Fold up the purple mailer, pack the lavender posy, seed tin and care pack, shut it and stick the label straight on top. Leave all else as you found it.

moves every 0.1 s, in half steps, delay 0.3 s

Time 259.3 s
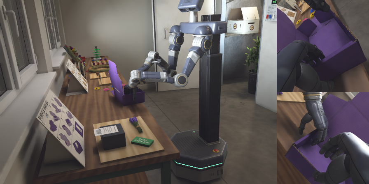C518 R496614682485598488423480439041t515519624i521574626m504574626r487575622l473576609e562620749 L479634651495599513537514408057t515490625i521416626m504419626r487417622l472414610e562601626

R449498585503506497500 L501460502513498506500i500496499r500495500l499496498
R442502581503500497500 L501460502515500506500l500499499
R437506578504494495500 L501462504517500507500l500499500
R433508575504490495500 L499468518515500506500l501500500
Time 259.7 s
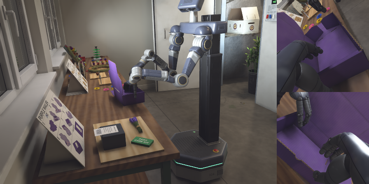C518 R484613704486599491417483447041t515519624i521574626m504574626r487575622l473576609e561620751 L479624652491597521538523410096t515511623i521396625m504394625r487395622l472396602e562601625

R433508575504488495500 L497476532510498503500l500499500
R433508575505486497500 L497482541508498502500
R436512573505488497500 L496484543507498504500
R436526565504490495500 L496488543e498502508
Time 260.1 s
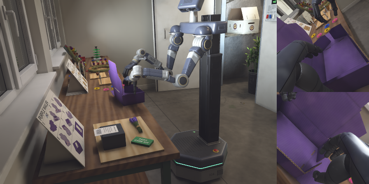C518 R472615719490599492420488442041t515519624i521574626m504574626r487575622l473576609e554618753 L478618655487594530537533413096t515512623i521394624m504394625r487393622l472396602e563602626

R439542554504490495500 L496490543504498501500
R453566535505494497500 L494492544504498501500
R469584514505498497500 L494492544504498501500
R481586503 L496492545503498503500
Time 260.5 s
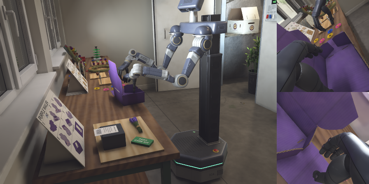C518 R455621736495600495426493433041t515519624i521574626m504574626r487575622l473576609e540611758 L477614665485593534538537415096t515512623i521394624m504394625r487393622l472395602e562603629

R487578496502500499500 L497492541503498503500
R495564496 L499494525
R502548499
R518524503501506502500
